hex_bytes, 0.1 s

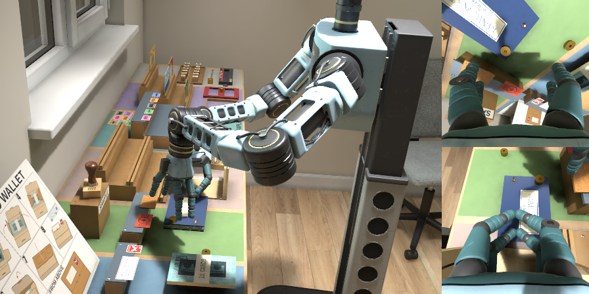R -30 748 1291, 2 71 -71, -100 0 -2, 0, tips 18 -6 130, 19 7 130, -19 8 130, -19 -5 131. L -87 703 1149, -13 99 -11, 58 -1 -81, 112, tips 18 66 131, 19 -65 132, -19 -66 132, -19 66 132. Base. Camera 795, 2 42 90, 100 -6 0

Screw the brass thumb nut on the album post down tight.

800800800800800800FFF80080080080080080080080080080080080080280B7FF7D780370F29A8007D17FF8008297FE80082F7FE8007D27FF800800800
